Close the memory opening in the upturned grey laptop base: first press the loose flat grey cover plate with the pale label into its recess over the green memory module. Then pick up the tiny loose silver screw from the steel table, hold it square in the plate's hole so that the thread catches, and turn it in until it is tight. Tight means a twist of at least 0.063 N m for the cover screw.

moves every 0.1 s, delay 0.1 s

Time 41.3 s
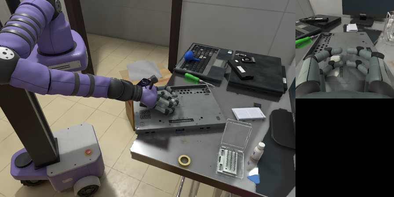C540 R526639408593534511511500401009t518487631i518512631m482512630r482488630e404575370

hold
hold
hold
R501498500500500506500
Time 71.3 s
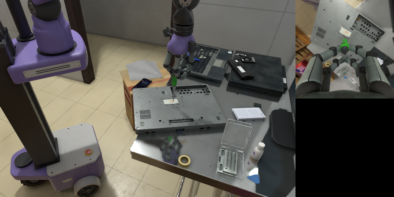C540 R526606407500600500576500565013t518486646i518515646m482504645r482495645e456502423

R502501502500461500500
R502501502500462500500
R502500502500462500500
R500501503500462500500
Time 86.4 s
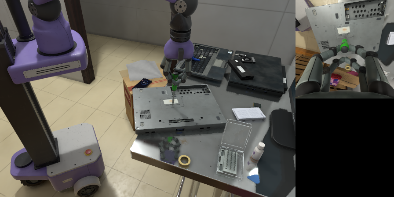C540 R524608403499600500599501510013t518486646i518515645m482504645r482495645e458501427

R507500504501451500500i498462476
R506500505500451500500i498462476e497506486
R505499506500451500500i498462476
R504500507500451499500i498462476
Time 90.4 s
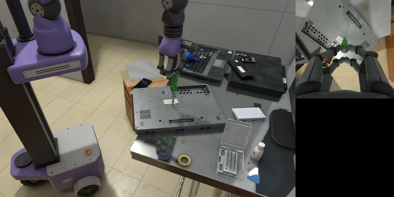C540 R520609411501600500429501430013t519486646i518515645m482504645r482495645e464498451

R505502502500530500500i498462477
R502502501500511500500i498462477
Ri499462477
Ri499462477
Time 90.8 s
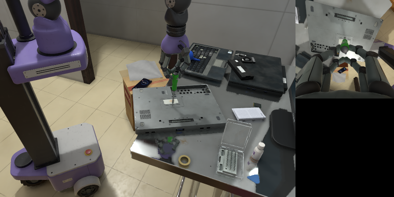C540 R522609412501600499405501468013t519486646i518515645m482504645r482495645e467500456

Ri499462477
R500500500i499462477
R499499499501498500500t500525487i499462477
R496499498501480500500i499462477
R494500496500461500500i499462477e491493484
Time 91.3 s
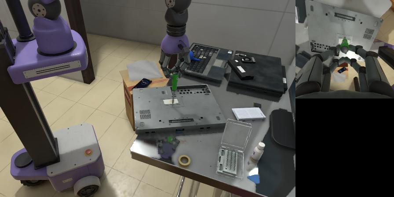C540 R522609412501600500406501466013t519486646i518515645m482504645r482495645e467500456

R494500495500453500500e490493481
R495499494500452500500e491495481
R495499493500451500500
R497500492500451500500
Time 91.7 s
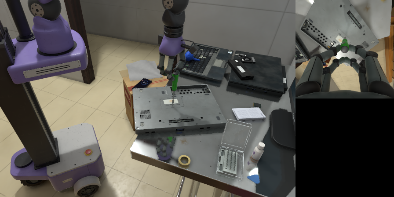C540 R519609410501600500446501416013t519486646i518515645m482504645r482495645e463498448

R499500491500451500500
R500500491500451500500
R501500492500451500500
R503500493500451500500
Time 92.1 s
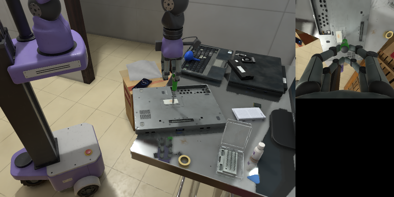C540 R518609406500600501518501402013t519486646i518515645m482504645r482495645e460497441

R505500493500451500500
R505500494500451500500
R506500495501451500500
R508500496501451500500
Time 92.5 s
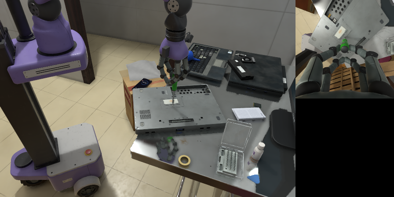C540 R520609404500600501580501440013t519486646i518515645m482504645r482495645e459499434

R508500498500451499500
R508500500500451499500
R508500501500452500500e498507485
R508500502500452500500
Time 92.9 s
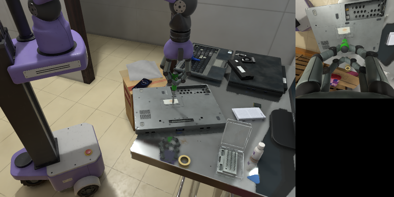C540 R524609403500600501599500511013t519486646i518515645m482504645r482495645e458501427

R507499504500451500500
R506500506500451500500
R505500506500451500500
R504499507500451500500
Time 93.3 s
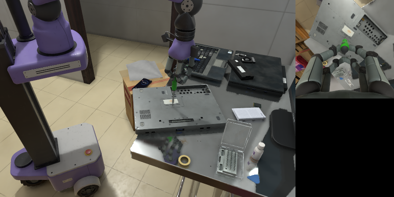C540 R527609404499600500566501575013t519486646i518515645m482504645r482495645e458504422

R503500508500451500500
R501500509500451500500
R499500508500451500500
R498500508500451500500e493504486
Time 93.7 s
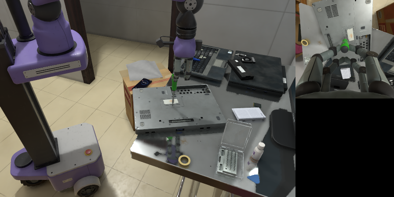C540 R528609408499600499497501600013t519486646i518515645m482504645r482495645e456506418

R496500507501451500500
R495500506501455500500
R497501504500472500500
R500502501500494500500
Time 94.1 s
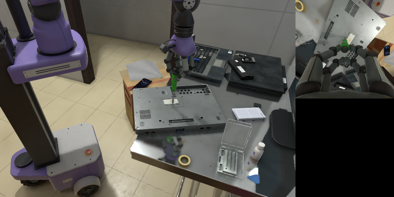C540 R527608411500600499431500573013t519486646i518515645m482504645r482495645e453507412

R502502498500519500500
R503502495500540500500
R504502493500549500500
R503502491501550500500
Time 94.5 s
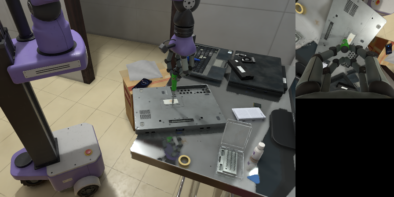C540 R527609410500600499448501585013t519486646i518515645m482504645r482495645e454506414

R501502491501550500500
R499502492500551500500
R498502493500551500500
R496502492500551500500
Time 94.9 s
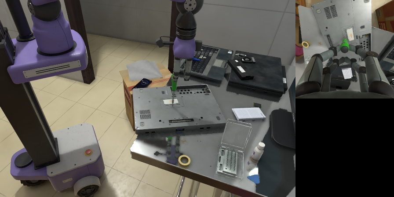C540 R528609406499600500520501598013t519486646i518515645m482504645r482495645e457505419

R495502492500551500500
R494502494500550500500
R493502496500550500500e501496508
R492502497500551500500
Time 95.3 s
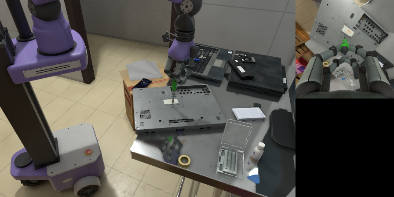C540 R526609403499600500581501559013t519486646i518515645m482504645r482495645e458503424

R492502498500551500500
R492502499499551500500
R491502501499551500500
R492502503500550500500
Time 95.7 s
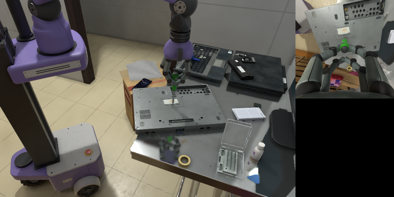C540 R523609403499600501599501487013t519486646i518515645m482504645r482495645e458501428

R493502504500550500500
R494502505500551500500
R495502507500551500500
R496502508500551501500
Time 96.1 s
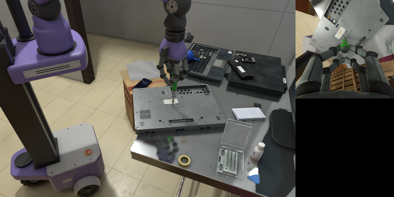C540 R519609404500600501564501423013t519486646i518515645m482504645r482495645e459498435

R497502508500551501500
R499502508499550501500
R501502508499550501500
R503502508500551500500e507502516
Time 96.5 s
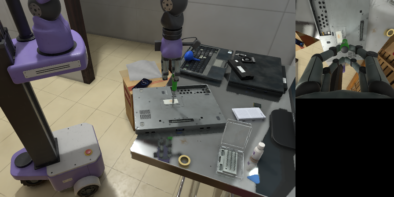C540 R518609408501600501495501400013t519486646i518515645m482504645r482495645e461497443

R504502507500551500500e507503515
R505502506500551500500
R507502506500551501500t499525487i501463477
R507502504500547501500i501463477
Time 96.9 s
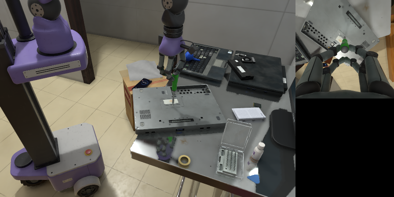C540 R520609411502600500428501430013t519486646i518515645m482504645r482495645e464498451

R504502502500530500500t500525487i501462477
R501502501i501462477
hold
hold
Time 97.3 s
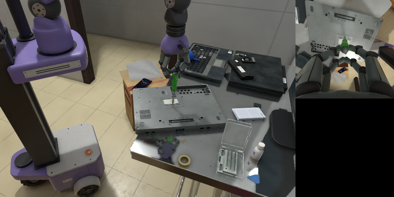C540 R522609412501600499405501468013t518486646i518515645m482504645r482495645e467500456

R500500501
R500499500500498501500
R497499498500480500500
R494500496501461500500
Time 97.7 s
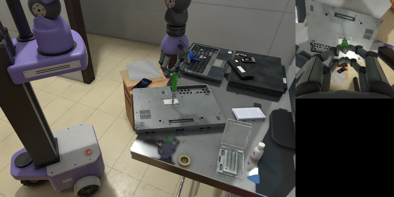C540 R522609412501600499407500462013t518486646i518515645m482504645r482495645e467500456

R493499494500453500500
R495500494500451500500
R496500493500451500500
R497499492500451500500
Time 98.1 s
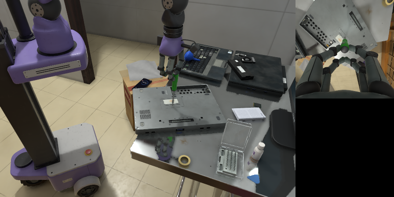C540 R519609410501600500455501411013t518486646i518515645m482504645r482495645e463498449

R499500492500451500500
R500500492500451500500
R501500491500451500500
R502500492500452500500
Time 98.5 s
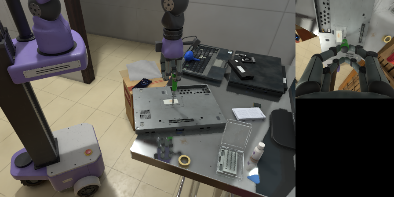C540 R518609406500600501527501404013t518486646i518515645m482504645r482495645e460497441

R504500493500452500500e495504480
R506500494500451500500
R507500495500451500500
R508500497500451500500
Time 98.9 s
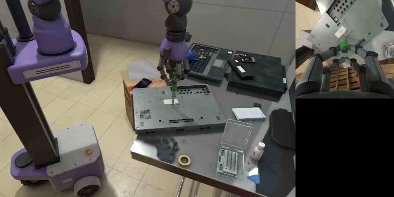C540 R521609403500600501585501448013t518486646i518515645m482504645r482495645e459499433

R508500498500451500500
R508500499500451500500
R508500501500451500500
R507500503500451500500
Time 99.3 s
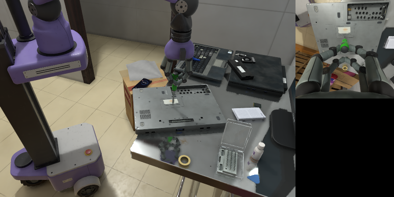C540 R524609403499600500598501520013t518486646i518515645m482504645r482495645e458502427

R507500504500451500500
R507500505500451500500
R505500506501451500500
R503500507500451500500
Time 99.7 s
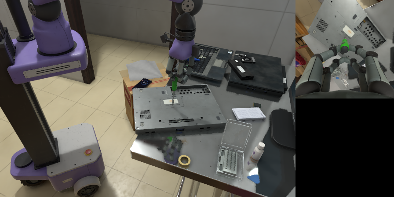C540 R527609405499600500558501581013t518486646i518515645m482504645r482495645e458504422

R503500508500451500500
R502500509500451500500e495504487
R499500508500451500500
R497500508500452500500
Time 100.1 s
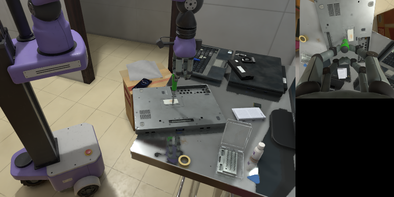C540 R528609408499600499487501599013t518486646i518515645m482504645r482495645e456506418

R497500508501452500500
R496500506501454500500
R497501503500472500500
R499502501500494500500
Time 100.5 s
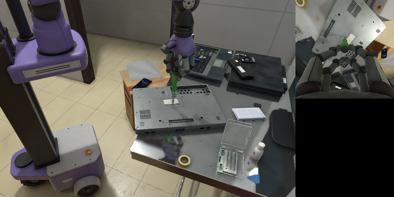C540 R527609411500600499427501569013t518486646i518515645m482504645r482495645e453507413

R502502498500519500500
R503502494500540500500i501463477
R504502493500548500500
R503502492500550500500
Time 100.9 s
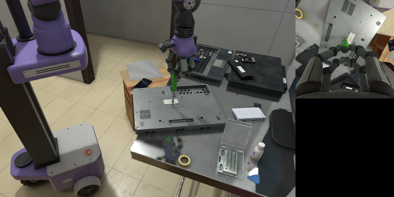C540 R528609409500600499456501590013t518486646i518515645m482504645r482495645e454506415

R501502492501551500500
R499502492501551500500
R497502491500551500500e503498507
R497502492500550500500e502497507
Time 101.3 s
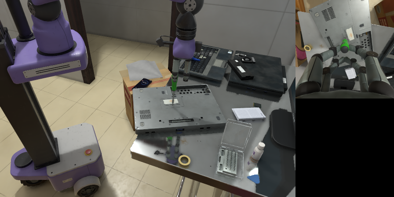C540 R528609406499600500529500596013t518486646i518515645m482504645r482495645e457505419

R495502493500550500500e502496509
R494502494500551500500e502495511
R493502495500551500500e502495511
R492502497499551500500e501494512
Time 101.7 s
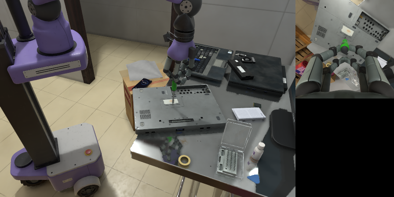C540 R526609403499600501586501551013t518486646i518515645m482504645r482495645e458504423

R492502499499551500500
R492502500500551500500
R492502501500551500500
R492502502500551500500
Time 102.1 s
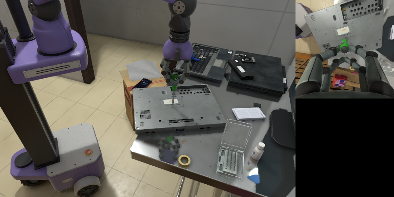C540 R522609403499600501598501478013t518486646i518515645m482504645r482495645e458501428

R492502504500550500500
R493502506499550500500
R495502507499551500500
R496502508500551501500
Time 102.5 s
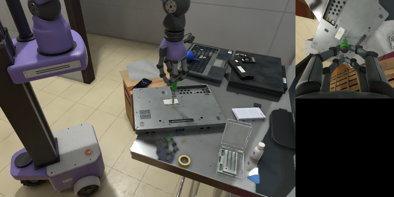C540 R519609405501600501557500418013t518486646i518515645m482504645r482495645e459498435

R498502507500551501500
R500502508500551500500
R501502509500551500500
R502502508500550501500
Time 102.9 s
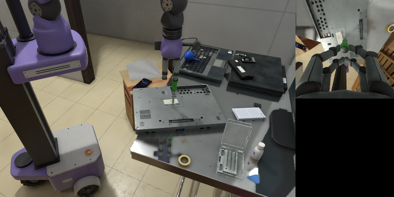C540 R518609408501600501486501401013t518486646i518515645m482504645r482495645e461497443

R504502507500550501500
R505502506500551500500
R506502506500551500500e510506516
R507502505500547501500e510507514
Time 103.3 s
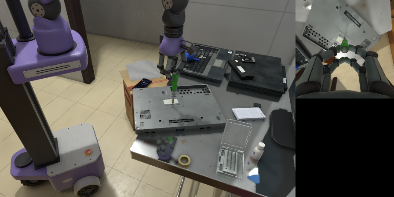C540 R520609411502600500422501437013t518486646i518515645m482504645r482495645e464498452

R505502502500530501500
hold
hold
hold
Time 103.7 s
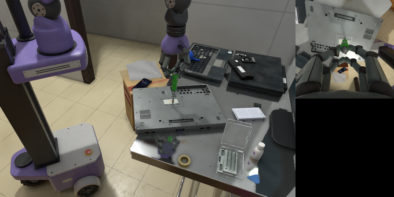C540 R522609412501600499405501468013t518486646i518515645m482504645r482495645e467500455

hold
R500500500
R499499500500498500500
R497499499500481500500
R494500497500461500500
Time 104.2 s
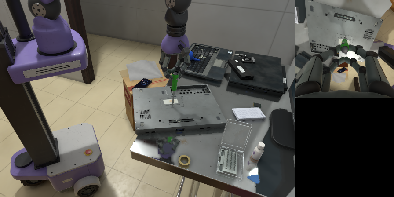C540 R522609412501600499406501466013t518486646i518515645m482504645r482495645e467500455

R493500494500453500500
R494499494501451500500
R496499493500451500500
R497500492500451500500
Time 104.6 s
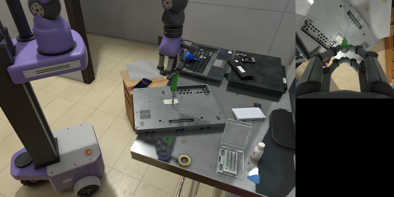C540 R519609410501600501446501416013t518486646i518515645m482504645r482495645e463497449

R499500492500451500500
R500500491500451500500
R502500491500451500500
R503500492500451500500
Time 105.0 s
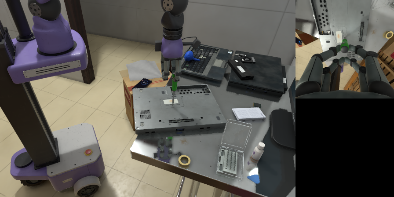C540 R518609407501600501518501402013t518486646i518515645m482504645r482495645e460497441

R504500493500451500500
R505500494500452500500
R507500495500452500500
R508500497500451500500
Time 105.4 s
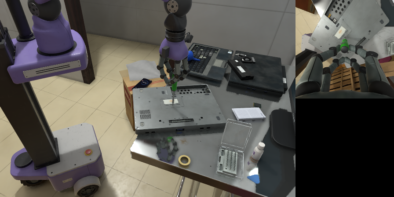C540 R520609403500600501580501440013t518486646i518515645m482504645r482495645e459499434

R508500498500451500500e497506483
R508500499500451500500
R508500501500451500500
R508500503500451500500
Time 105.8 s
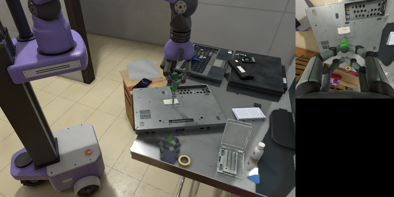C540 R524609402499600500599501511013t518486646i518515645m482504645r482495645e458502427

R507500504500451500500
R506500505500451500500
R505500507501451500500
R504500507501451500500
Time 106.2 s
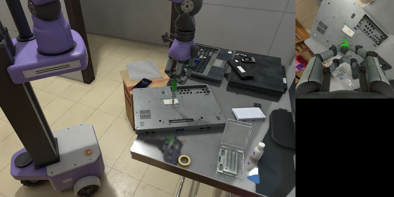C540 R527609404499600499566501575013t518486646i518515645m482504645r482495645e458504422

R503500507500451499500
R501500509500451499500
R499500509500452500500
R498500508500452500500e493504487
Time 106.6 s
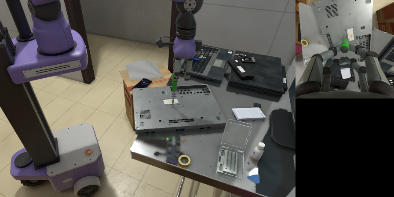C540 R528609408500600499497501600013t518486646i518515645m482504645r482495645e456505418

R496500507500451500500
R495500506500454500500
R497501504500472500500
R499502501500494500500
